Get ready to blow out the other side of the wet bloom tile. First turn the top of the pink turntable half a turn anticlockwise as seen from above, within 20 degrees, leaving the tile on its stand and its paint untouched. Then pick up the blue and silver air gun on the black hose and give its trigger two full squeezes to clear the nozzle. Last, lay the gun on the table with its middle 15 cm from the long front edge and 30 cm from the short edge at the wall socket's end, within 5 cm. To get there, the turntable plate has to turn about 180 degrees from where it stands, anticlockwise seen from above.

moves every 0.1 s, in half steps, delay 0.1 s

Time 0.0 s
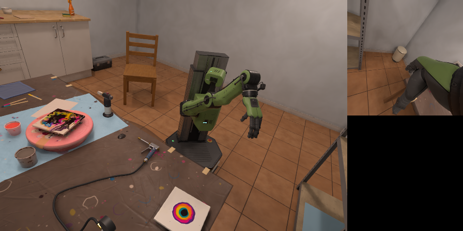C533 R603617422500600500518500402096t515488623i521606624m504606625r487607622e574624488

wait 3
R500496500
R500488500e500488500
R500478500e501482496
R501472498e499472497
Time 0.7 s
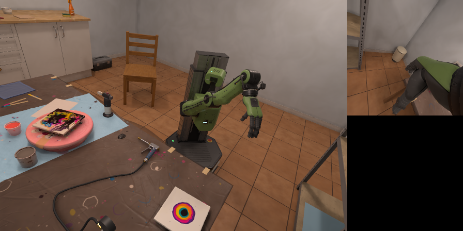C533 R603616423500600500518500402096t515488623i521606624m504606625r487607622e574621488

R500464500e500464500
R502456501e500452507
R500448500e498442513
R500446500e497440515
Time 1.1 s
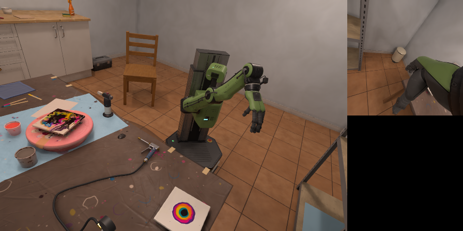C533 R603607423500600500517500402096t515488623i521606624m504606625r487607622e574611489

R501450498e499448509
R501452498e499454504
R501454498e500456500
R501452498e501454503
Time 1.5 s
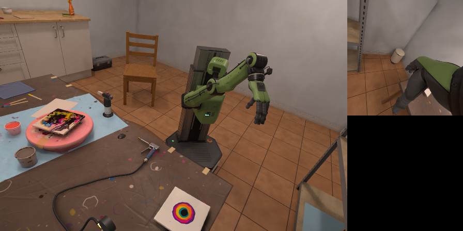C533 R603596423500600499517499401096t515488623i521606624m504606625r487607622e574600490

R501454498e501454503
R501454498e500456500
R501454498e500456500
R501454498e499456502
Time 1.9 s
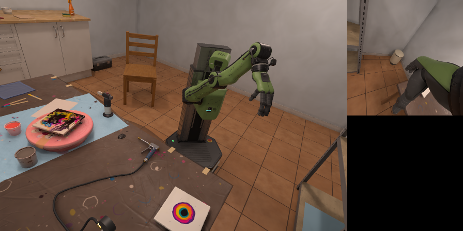C533 R603586423500600499517499401096t515488623i521606624m504606625r487607622e574590490

R501452498e499456502
R501452498e499456502
R501454498e500456500
R501454498e500456500
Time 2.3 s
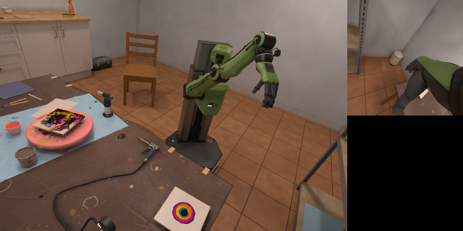C533 R603576423500600499517499401096t515488623i521606624m504606625r487607622e574580491

R501456498e500458500
R501454498e499456502
R501452498e501454503
R500452500e501454503
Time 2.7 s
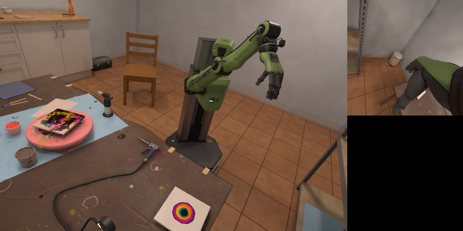C533 R603566422500600499517499401096t515488623i521606624m504606625r487607622e574570491

R500454500e500458500
R501454498e500456500
R501454498e499456502
R501454498e500456500
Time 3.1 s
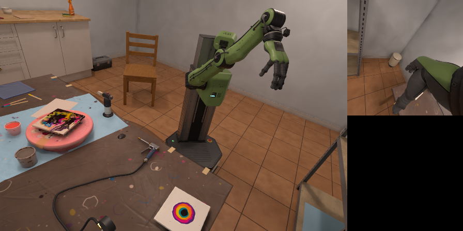C533 R603556422500600499517499401096t515488623i521606624m504606625r487607622e574560490

R501458498e502464494
R501466498e503476482
R501476498e502484487
R500488500e501490496
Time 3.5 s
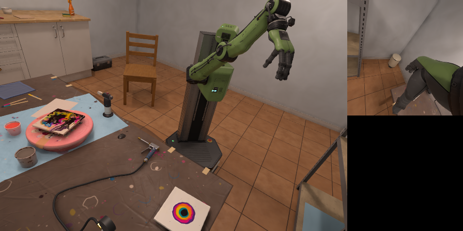C533 R603548422500600500518500402096t515488623i521606624m504606625r487607622e574554488

Re500496500
hold
hold
R500498500
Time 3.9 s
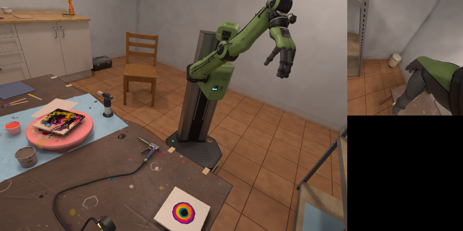C533 R603547422500600500518500402096t515488623i521606624m504606625r487607622e574553488

hold
hold
Rt518509502i501507497m500503500r500501500
Rt548539497i502520490m500516497r499508497
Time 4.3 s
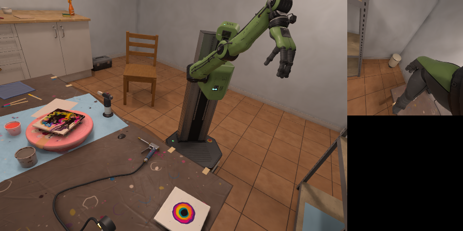C533 R603547422500600500518500402096t515488623i521606624m504606625r487607622e574553488

Rt560569479i504529482m500529491r498521491
Rt539589459i505531476m500538481r497526486
Rt500581455m501530481r496527481
Rt481551470i502510489m501516488
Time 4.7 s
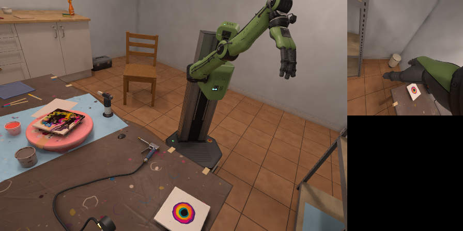C533 R603547422500600500518500402058t581565597i525636605m504641613r485630611e574553488

Rt480523488m500507493r498510491
Rt488508497r499505495
Rt493504499
Ri498493507m500501499
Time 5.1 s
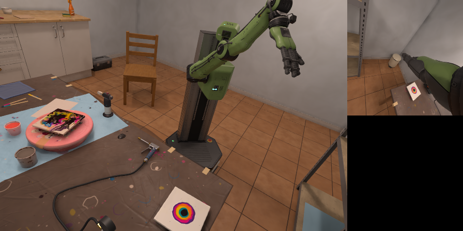C533 R603547422500600500518500402029t558602576i526640601m504653603r482644598e574553488

Ri497489510
Ri497489509
Ri498490508
Ri499493505
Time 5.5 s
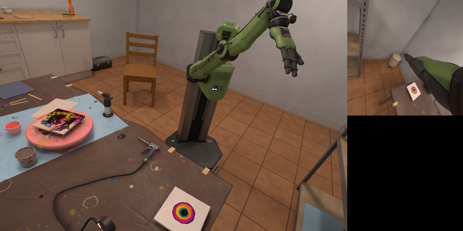C533 R603547422500600500518500402023t555603576i523629611m504653602r482645597e574553488

Ri499494504
Ri499489506
Ri499487507
Ri499486506
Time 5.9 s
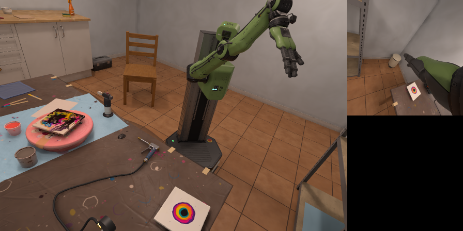C533 R603547422500600500518500402016t555603576i522615620m504653602r482645597e574553488

hold
hold
Ri500498501
R490498493499502497500
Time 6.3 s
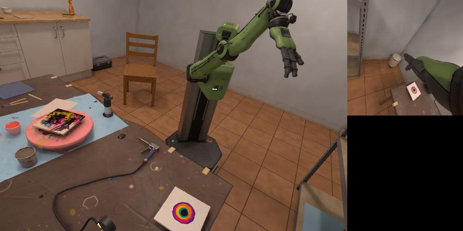C533 R603547422500600500518500402010t555604576i521604625m504653602r482645597e574553488

R472498481497504493500
R446498465492506490500
R424502452490510486500
R412506449489514485500
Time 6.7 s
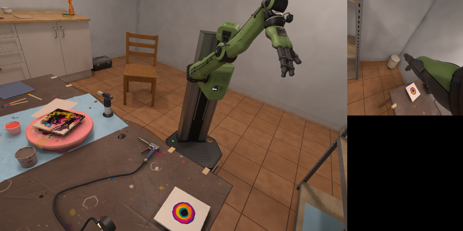C533 R595546417506600496514495401010t555604576i521603625m504653602r482645597e568559481

R406510452486516485500
R405512458485518487500
R401518463485518490500
R400522469484520491500
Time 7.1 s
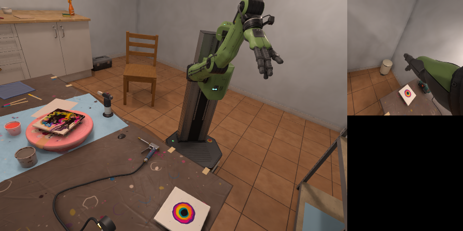C533 R575549406515597484500483401010t555603576i521603625m504653602r482645597e558571471

R399528474486520493500
R400532479486520495500
R401536485485522497500
R402542491487524498500
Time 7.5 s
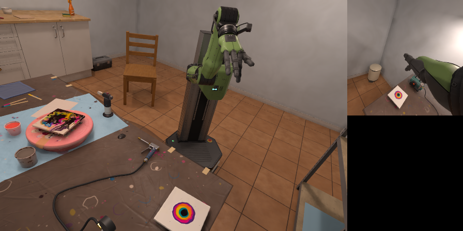C533 R553555401516594470483472405010t555603576i521603625m504653602r482645597e546586465

R403544496491524499500
R405546500492524502500
R407548504491524503500
R408550507493524503500
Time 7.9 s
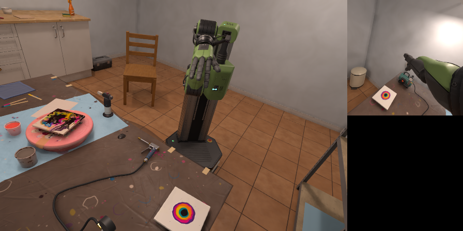C533 R531564399510591459467464413010t555603576i521603625m504653602r482645597e534600463

R410552511495524504500
R409554515497524505500
R411556519498524506500
R413556520498524506500
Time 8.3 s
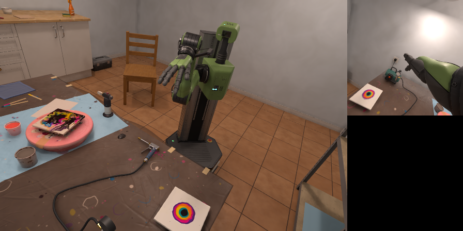C533 R511576402499589455452460422010t555603576i521603625m504653602r482645597e521614466

R415556521500524507500
R417556525502526508500
R417558528502526508500
R419558529503526509500
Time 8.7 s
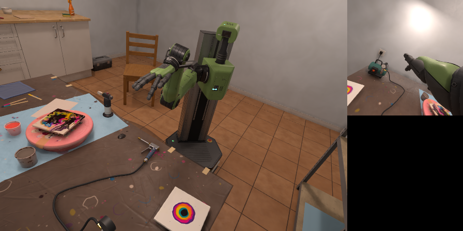C533 R492588407486589456441457432010t555603576i521603625m504653602r482645597e507625474

R419558529506524509500
R422558531506524509500
R424556533508524510500
R432548531506522509500
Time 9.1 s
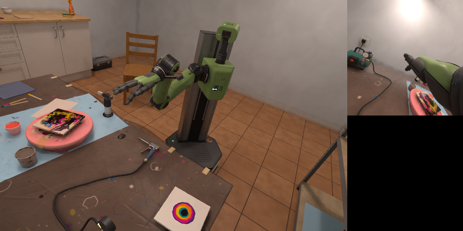C533 R474601414472588463432454443010t555603576i521603625m504653602r482645597e494633485

R450536526505516506500
R471522517504510505500
R488508506
hold
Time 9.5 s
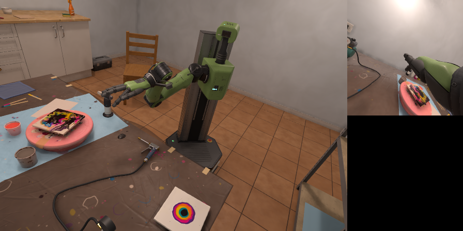C533 R464608419464588469428453449010t555603576i521603625m504653602r482645597e488634491

hold
hold
hold
hold
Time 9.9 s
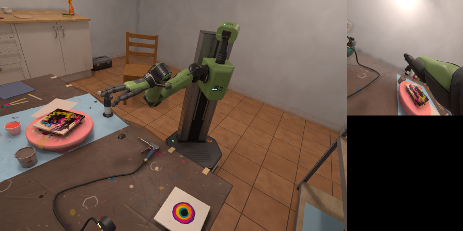C533 R464608419464588469428453449010t555603576i521603625m504653602r482645597e488634491

R482512505503506499500
R463526508506512499500
R444538515507518500500
R432544521507522500500
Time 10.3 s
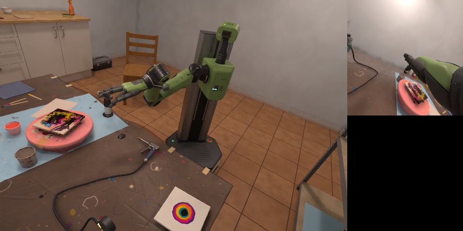C533 R458612420463589474425455452010t555603576i521603625m504653602r482645597e485634495

R426542527509522501500
R426538529508522503500
R440530527505518503500
R459520520503514502500
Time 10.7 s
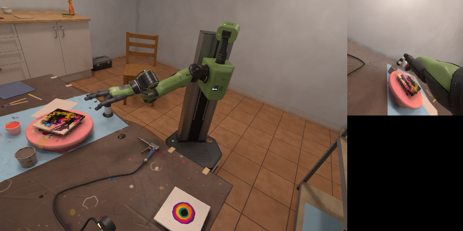C533 R442621426458590486418456463010t555603576i521603625m504653602r482645597e479633502

R479508510
R495502504
hold
hold
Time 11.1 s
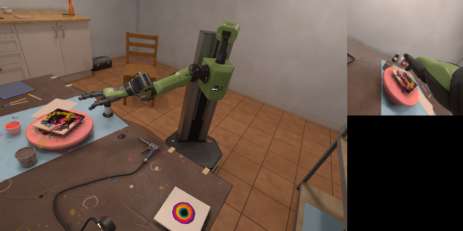C533 R438623428457590489417456466010t555603576i521603625m504653602r482645597e478633503

hold
hold
hold
R498502499i500501500
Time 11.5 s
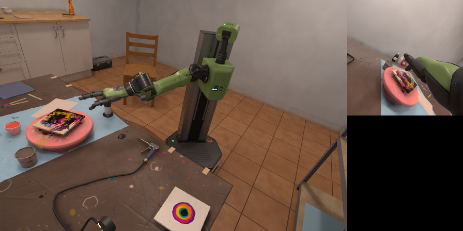C533 R438623428457590489417456466010t555603576i521603625m504653602r482645597e478633503

R490514490498500499500
R481528482496500499500
R472544473493498500500
R464556471493498500500i500501500
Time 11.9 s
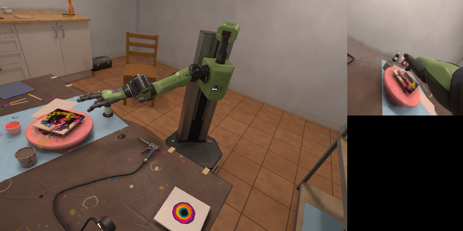C533 R435627426458590487417456467010t555603576i521603625m504653602r482645597e479634504

R464560471493498500500
R467558474493498500500
R473552479494498498500
R478548482496498499500
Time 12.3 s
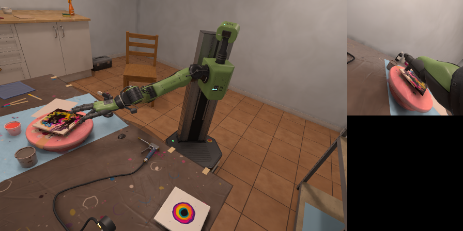C533 R427640419459589481417455468010t555603576i521604625m504653602r482645597e480638505

R485542487496496499500
R488538492i500499500
R492534494498498499500
R495526497
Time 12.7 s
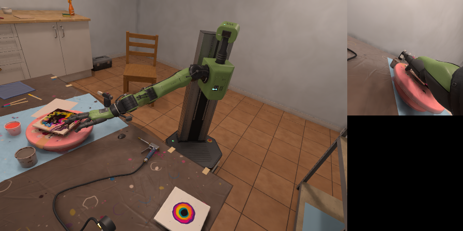C533 R424649417460589479417455467010t555603576i521603625m504653602r482645597e480640505

R498514499i500499500
hold
hold
Ri500499500
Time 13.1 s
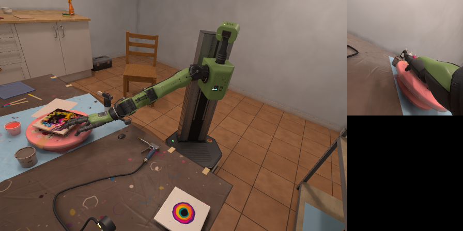C533 R424652416460589478417455467009t555603576i521602625m504653602r482645597e480641506

hold
hold
R500496500i500499500
hold
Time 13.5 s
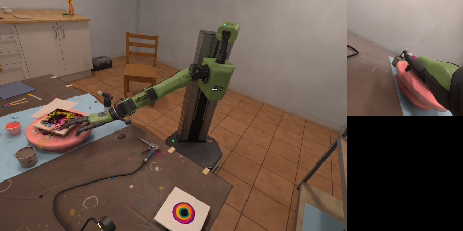C533 R424652416460589478417455467009t555603576i521601625m504653602r482645597e480641505

hold
Ri500499500
R502500501
hold
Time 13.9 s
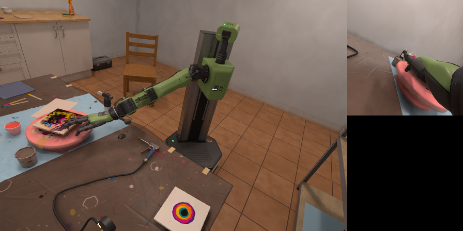C533 R424652416460589478417455467008t555603576i521599625m504653602r482645597e480641505

Ri501498500
hold
hold
Ri501498500
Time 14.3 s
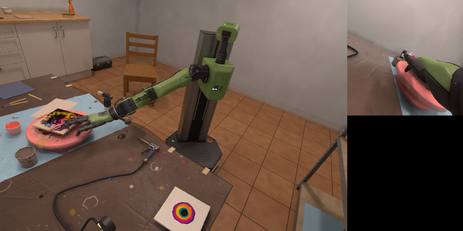C533 R424652417460589478417455467007t555603576i522597625m504653602r482645597e480641506

hold
Ri501498500
Ri500498500
hold
